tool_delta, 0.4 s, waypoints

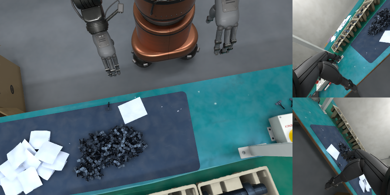R -149 577 308, -2 100 -6, 29 -5 -96, 81, tips 13 -10 103, 18 89 104, 3 90 105, -11 90 102. L 154 442 303, 0 100 0, -17 0 99, 81, tips 13 10 103, 18 -89 104, 3 -89 105, -11 -90 102. Camera 707, -6 96 29, 100 6 0

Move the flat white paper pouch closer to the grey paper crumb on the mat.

R503571547497498493500 L500500500
